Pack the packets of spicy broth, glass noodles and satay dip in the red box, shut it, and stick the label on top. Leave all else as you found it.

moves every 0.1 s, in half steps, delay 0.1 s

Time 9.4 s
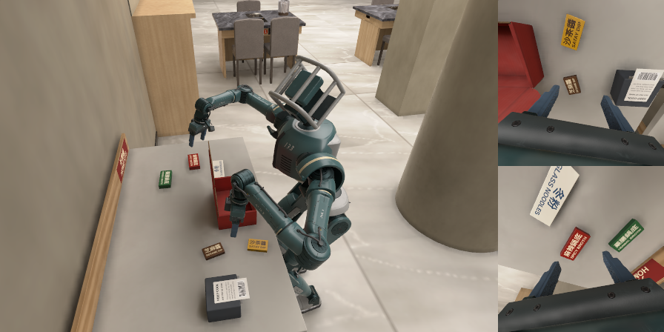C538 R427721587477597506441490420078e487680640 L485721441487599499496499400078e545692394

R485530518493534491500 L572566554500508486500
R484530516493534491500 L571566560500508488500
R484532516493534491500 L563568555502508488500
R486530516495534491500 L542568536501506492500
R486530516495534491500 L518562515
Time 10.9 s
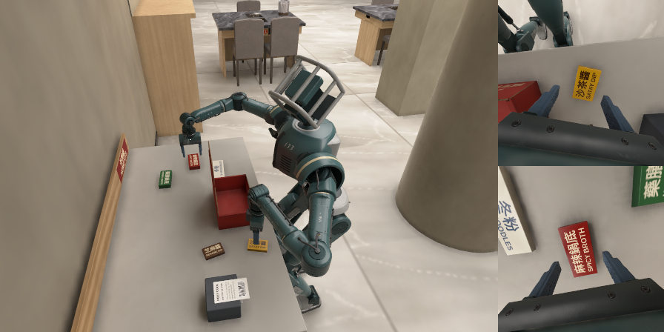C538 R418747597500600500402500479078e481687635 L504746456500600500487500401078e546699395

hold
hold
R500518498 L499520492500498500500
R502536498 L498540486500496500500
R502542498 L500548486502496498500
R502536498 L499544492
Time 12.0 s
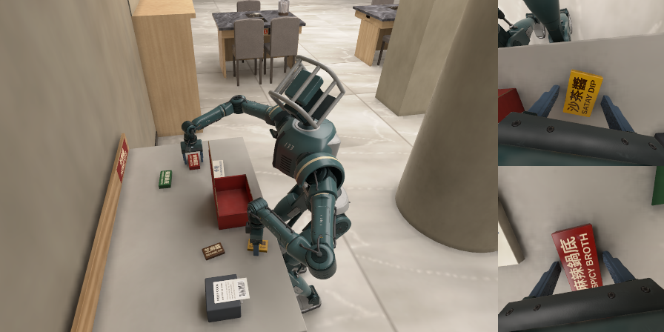C538 R418759597500600500402500479078e481691635 L503760453500600500489500401078e550702395

hold
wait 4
R500500502500500500475 L500500500500500500469
hold
hold
hold
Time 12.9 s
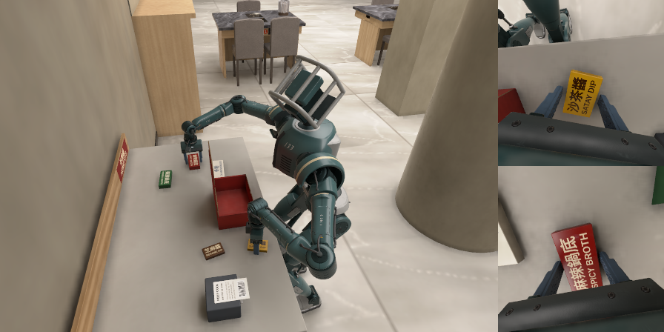C538 R418759597500600500402500479059e481691635 L503760453500600500489500401057e550702395

hold
hold
R500484500 L500484500
R500458500 L500458500
R511434493 L498440500500506500500
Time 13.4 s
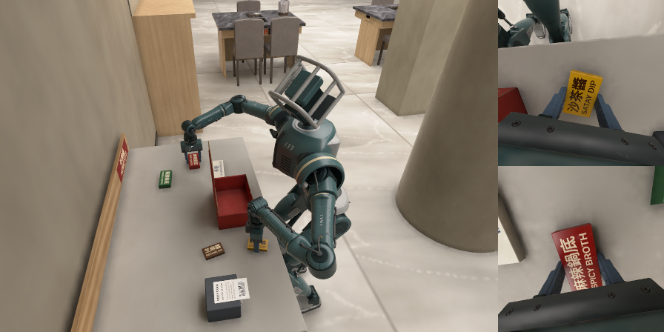C538 R418755597500600500402500479057e481690635 L503756453500600500490501401051e550701394

R530426484 L496434499500514500500
R554436473 L494442499500524500500
R577456464 L492458499498532500500
R588470457 L490476499498534500500e486490500
R593476456 L488484498500534502500e492490499
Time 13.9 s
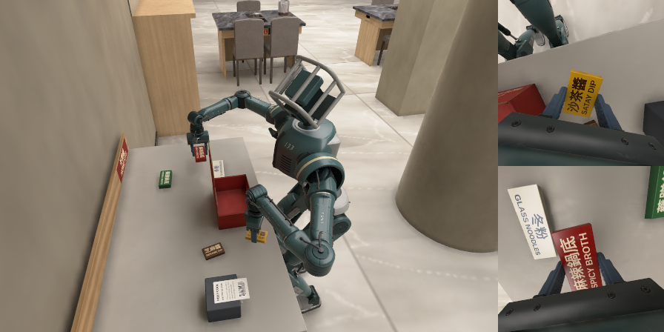C538 R431741591499600501402499479057e486686640 L502743453501600500470500405051e547698394

R593474454498500498500e522488517 L490486499500534502500e494494499
R595474452 L490488499500536500500e490496503
R590476447 L490488499500536500500
R584480441 L490488499500536500500
R574482429 L490488499500534500500
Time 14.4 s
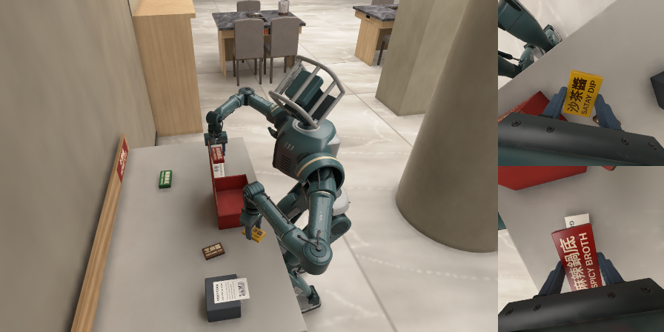C538 R458734576499600500402500479057e490683643 L499739452500600500438500421051e545696394

R561486417 L490488499500534500500
R550492408 L490488499500534502500
R537496402e429486424 L490488499500534502500
R528500397e429484414 L490486499500536500500
R520502396498502500500 L490486499498536500500
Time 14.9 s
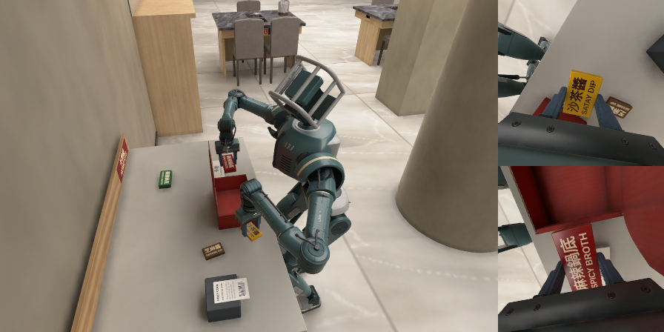C538 R470733554500600500402500479057e478681631 L497736452500600500418500442051e543696395

R518502397 L490488499500534500500
R518502395 L490488499500534500500
R518502395 L490488497500534500500
R516502397 L490488499500534502500
R514502409 L494490499500526502500
